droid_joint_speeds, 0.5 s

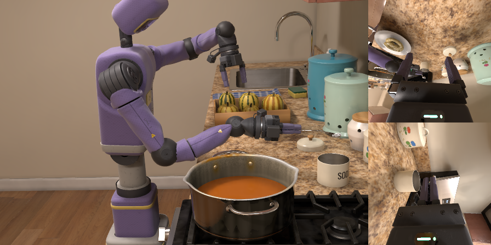R joints 27 6 -20 89 -27 -31 129, 538 -104 139, 100 2 -8, 8 -1 100, 2. L joints 91 56 -67 109 96 -96 4, 362 159 228, 16 -20 -97, 77 63 0, 68. Torso joints 446. Camera 378 -1395 591, -12 94 -31, 99 11 -7

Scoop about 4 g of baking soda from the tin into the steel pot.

[0.02, 0.09, -0.02, 0.20, 0.13, -0.16, -0.09, 1.00, 0.00, 0.00, 0.00, 0.00, 0.00, 0.00, 0.00, 0.00, 0.000]
